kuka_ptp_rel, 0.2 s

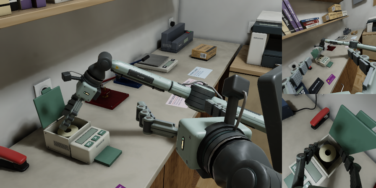R joints 94 12 -61 46 -105 78 -6, 815 -34 109, 47 36 -81, 61 -79 0, 76. L joints 81 57 -2 133 -79 81 29, 365 143 366, 66 -73 -15, -75 -66 -10, 116. Torso joints 200. Camera 223 548 609, 41 -79 -46, -89 -46 0

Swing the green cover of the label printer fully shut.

R: PTP_REL {A1 1.15, A2 1.77, A3 -0.57, A4 4.98, A5 -3.23, A6 -2.40, A7 7.91}
R: GRIP(45.1)
L: PTP_REL {A1 -0.20, A2 0.06, A3 0.22, A4 0.01, A5 0.08, A6 -0.01, A7 -0.08}
